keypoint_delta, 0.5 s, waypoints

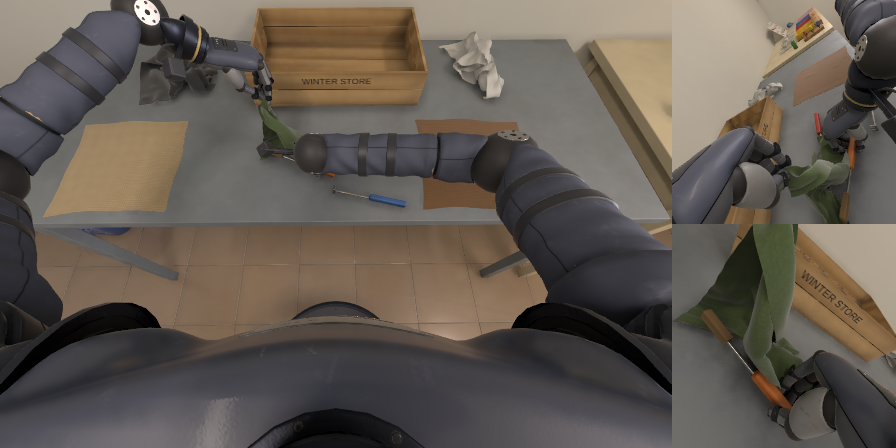R -43 579 418, 0 100 0, 12 0 99, 9, tips 20 37 124, 22 62 127, 3 60 126, -12 56 121, -27 54 109. L -164 412 482, 14 99 5, -92 15 -35, 0, tips 15 -54 118, 23 -57 125, 4 -48 122, -12 -50 122, -28 -52 110. Base. Head 0 66. Camera 596, 0 91 41, 100 0 0

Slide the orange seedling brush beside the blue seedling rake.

R502500500502500509498500491t499528487i497479492m501490495r501497499l500499500 L502490488500500500500500500t505478485i497522490m500502498r500500500l500500500 B500500500
